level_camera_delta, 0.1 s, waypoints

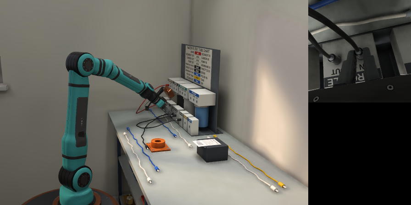R 105 566 2055, 69 70 18, -25 0 97, 13. Camera 623, 0 24 97, 100 0 0

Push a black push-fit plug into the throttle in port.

R508501501500500498487
